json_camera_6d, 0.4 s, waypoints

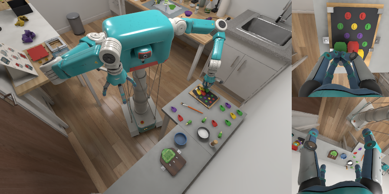R -120 -36 654, -1 55 84, 93 -30 21, 126, tips 0 -73 123, 72 0 123, 0 72 123, -72 0 123. L 490 -82 1138, 7 66 75, -6 75 -66, 1, tips 0 6 123, 6 0 122, 0 -9 124, -9 0 124. Base. Camera 965, 1 -55 -83
{"right": {"position": [-0.120, -0.036, 0.654], "rotation": [-0.368, -0.778, 0.509, 0.930, -0.304, 0.208], "gripper": 0.126, "thumb": [0.000, -0.073, 0.123], "index": [0.072, 0.000, 0.123], "middle": [0.000, 0.072, 0.123], "ring": [-0.072, 0.000, 0.123]}, "left": {"position": [0.490, -0.082, 1.138], "rotation": [0.996, -0.005, -0.091, -0.056, 0.752, -0.657], "gripper": 0.001, "thumb": [0.000, 0.006, 0.123], "index": [0.006, 0.000, 0.122], "middle": [0.000, -0.009, 0.124], "ring": [-0.009, 0.000, 0.124]}, "base": [0.000, 0.000, 0.000]}

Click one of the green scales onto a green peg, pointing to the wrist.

{"right": {"position": [-0.120, -0.036, 0.654], "rotation": [-0.368, -0.778, 0.509, 0.930, -0.304, 0.208], "gripper": 0.126, "thumb": [0.000, -0.073, 0.123], "index": [0.072, 0.000, 0.123], "middle": [0.000, 0.072, 0.123], "ring": [-0.072, 0.000, 0.123]}, "left": {"position": [0.491, -0.077, 1.145], "rotation": [0.996, -0.005, -0.092, -0.057, 0.753, -0.656], "gripper": 0.000, "thumb": [0.000, -0.002, 0.118], "index": [-0.004, 0.000, 0.116], "middle": [0.000, 0.005, 0.116], "ring": [0.003, 0.000, 0.117]}, "base": [0.000, 0.000, -0.001]}
